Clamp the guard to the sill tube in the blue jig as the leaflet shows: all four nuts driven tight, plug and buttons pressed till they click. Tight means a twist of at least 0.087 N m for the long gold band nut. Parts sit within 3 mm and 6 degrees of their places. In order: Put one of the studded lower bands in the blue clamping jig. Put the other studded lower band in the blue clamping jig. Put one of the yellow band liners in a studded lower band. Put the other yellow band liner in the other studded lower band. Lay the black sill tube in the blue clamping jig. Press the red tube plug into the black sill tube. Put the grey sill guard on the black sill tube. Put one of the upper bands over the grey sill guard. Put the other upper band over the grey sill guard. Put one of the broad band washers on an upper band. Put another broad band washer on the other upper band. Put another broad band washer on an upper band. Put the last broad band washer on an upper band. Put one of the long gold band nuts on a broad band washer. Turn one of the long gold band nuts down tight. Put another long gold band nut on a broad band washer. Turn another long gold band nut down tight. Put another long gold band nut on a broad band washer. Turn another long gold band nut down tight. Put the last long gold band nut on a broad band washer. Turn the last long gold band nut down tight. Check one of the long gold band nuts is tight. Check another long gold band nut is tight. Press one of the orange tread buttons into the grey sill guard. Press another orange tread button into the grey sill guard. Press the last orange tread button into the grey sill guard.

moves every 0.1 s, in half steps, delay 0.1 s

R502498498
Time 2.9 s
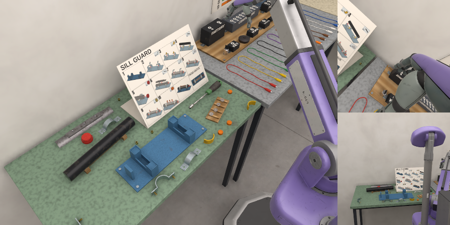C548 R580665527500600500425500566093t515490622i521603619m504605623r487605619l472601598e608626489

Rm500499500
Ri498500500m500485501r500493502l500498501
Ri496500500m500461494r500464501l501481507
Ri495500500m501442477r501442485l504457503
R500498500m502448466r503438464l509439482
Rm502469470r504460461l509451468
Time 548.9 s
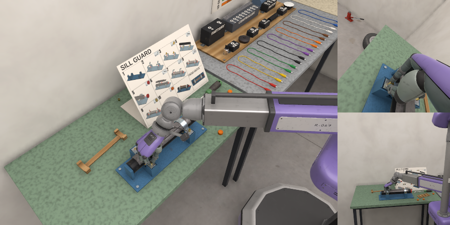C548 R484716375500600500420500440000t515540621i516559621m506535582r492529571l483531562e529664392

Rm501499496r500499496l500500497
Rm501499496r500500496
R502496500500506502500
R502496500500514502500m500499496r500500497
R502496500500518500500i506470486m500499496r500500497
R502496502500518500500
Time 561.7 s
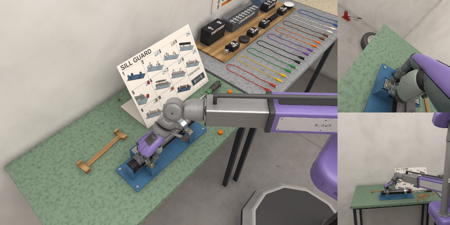C548 R485716375500600500418500443000t514541621i516559622m507533570r492528565l483531556e530664392

hold
hold
hold
R500498502500504500500
R500498502500508500500
R500498500500510502500t511537475i507469485
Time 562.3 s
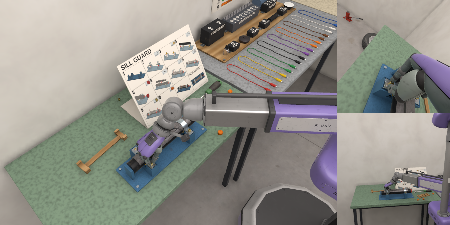C548 R484716375500600500418500443000t514541621i516559622m507533570r492528565l483531556e530664392

R500498500500508502500
R500498500500508500500
R502498500500508500500
R502498500500510500500
R502498500500510500500
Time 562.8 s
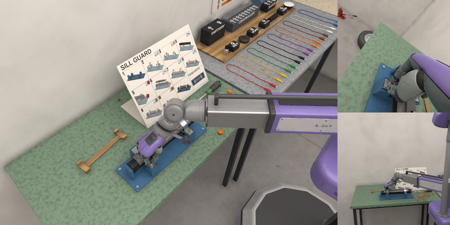C548 R485716375500600500415500448000t515541621i516559622m507533570r492528565l483531556e531664391

R500498500500510500500
R500498500500508500500
R502498500500508500500
R502498500500510500500
hold
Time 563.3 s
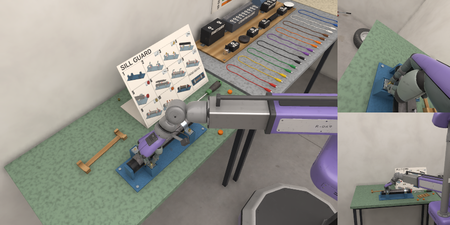C548 R485716375500600500411500454000t515541621i516559622m507533570r492528565l483531556e532664389

R500498500500506502500
hold
R502498500500504500500
hold
R500498500500504500500
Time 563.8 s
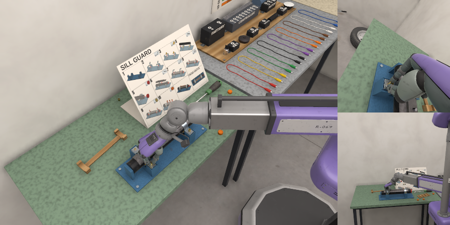C548 R485716375500600500409500458000t515541621i516559622m507533570r492528565l483531556e533664388

R500498500500506500500
R502498500500508500500
hold
R500498500500504502500
hold
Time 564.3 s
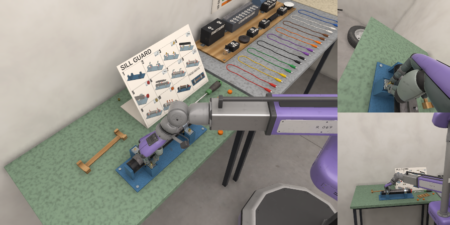C548 R485716375500600500408500461000t515541621i516559622m507533570r492528565l483531556e534664387

R500498500500504500500i507470486
R500498500500504500500
R500498500500504500500
R502498500500506500500
R502498500500508500500
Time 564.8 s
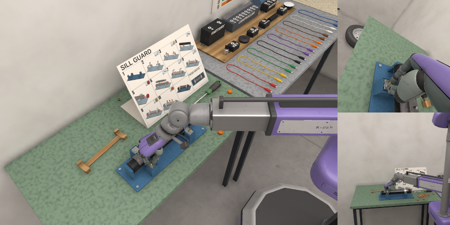C548 R485716375500600500407500464000t515541621i516559622m507533570r492528565l483531556e534664387

R500498500500508500500
R500498500500508500500
R500498500500510500500
R500498500500510500500
hold
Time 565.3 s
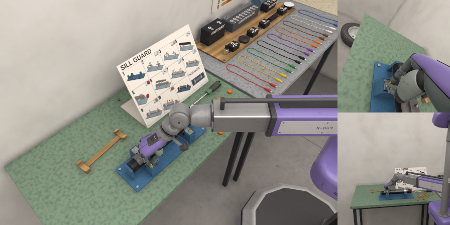C548 R485716375500600500404500471000t515541621i516559622m507533570r492528565l483531556e535664385

R500498500500504502500
R502498500500504502500
R502498500500504500500
R500498502500498500500
hold
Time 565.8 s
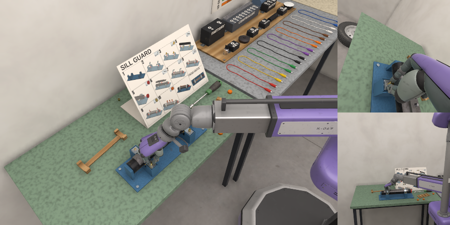C548 R485716375500600500404500473000t515541621i516559622m507533570r492528565l483531556e536664385

hold
R502498500
hold
hold
R500498500500502500500
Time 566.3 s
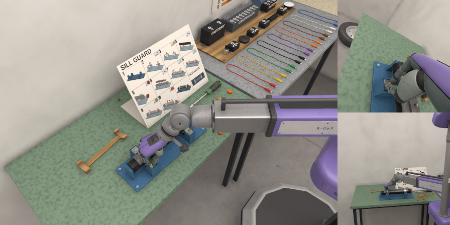C548 R485716375500600500404500472000t515541621i516559622m507533570r492528565l483531556e536664385

R500498500500504500500
R500498500500506500500
R500498500500508500500
R500498500500510500500
R500498500500510500500
